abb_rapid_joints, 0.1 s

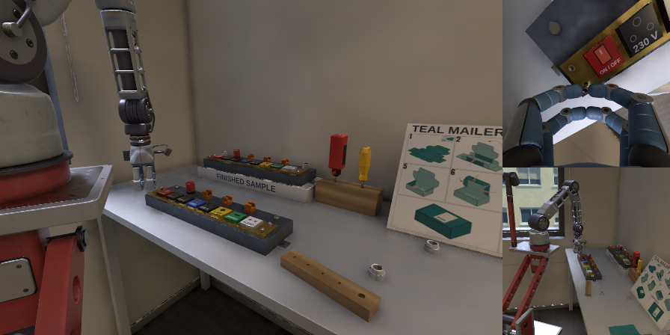R joints 25 47 126 -3 7 164, 609 -184 55, 0 -1 -100, -99 11 0, 5, tips 18 -11 130, 18 10 130, -18 6 130, -18 -7 129. Torso joints 513. Camera -221 -188 324, 88 -39 -25, -41 -91 -1
MoveAbsJ [25.4,46.9,125.6,-2.9,7.1,163.9], vmax, fine, tool0;
g_MoveTo 5.2;
Set_thumb [18.3,-11.2,129.9];
Set_index [18.4,10.0,129.8];
Set_middle [-18.4,5.9,129.7];
Set_ring [-18.4,-6.9,129.5];
Set_torso [513.0];

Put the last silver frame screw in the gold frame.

MoveAbsJ [25.4,47.0,125.7,-3.0,6.9,163.9], vmax, fine, tool0;
g_MoveTo 0.0;
Set_thumb [18.3,-9.7,129.4];
Set_index [18.4,6.6,128.3];
Set_middle [-18.4,3.2,128.4];
Set_ring [-18.4,-4.3,128.2];
